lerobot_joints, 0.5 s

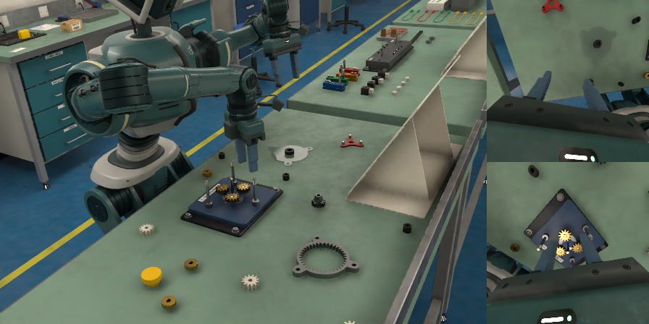R joints 114 30 -108 118 -74 75 23, 363 -75 114, 2 2 -100, 87 -50 0, 45. L joints 149 96 -116 141 -72 104 29, 271 324 190, 19 -7 -98, -35 -94 0, 61. Torso joints 355. Base. Camera 929 -966 669, -48 74 -46, 85 51 -6
{"right_j1.pos": 114.5, "right_j2.pos": 29.8, "right_j3.pos": -107.8, "right_j4.pos": 118.4, "right_j5.pos": -74.2, "right_j6.pos": 74.7, "right_j7.pos": 23.4, "right_grip.pos": 41, "left_j1.pos": 148.9, "left_j2.pos": 96.0, "left_j3.pos": -115.5, "left_j4.pos": 141.1, "left_j5.pos": -72.5, "left_j6.pos": 104.3, "left_j7.pos": 28.9, "left_grip.pos": 56, "t1.pos": 354.9, "forward.pos": 0.0, "left.pos": 0.0, "turn_left.pos": 0.0}

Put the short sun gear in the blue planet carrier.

{"right_j1.pos": 109.0, "right_j2.pos": 17.5, "right_j3.pos": -106.7, "right_j4.pos": 90.2, "right_j5.pos": -72.0, "right_j6.pos": 78.9, "right_j7.pos": 2.2, "right_grip.pos": 41, "left_j1.pos": 149.0, "left_j2.pos": 95.9, "left_j3.pos": -115.4, "left_j4.pos": 141.0, "left_j5.pos": -72.2, "left_j6.pos": 104.4, "left_j7.pos": 28.9, "left_grip.pos": 56, "t1.pos": 353.9, "forward.pos": 0.0, "left.pos": 0.0, "turn_left.pos": 0.0}
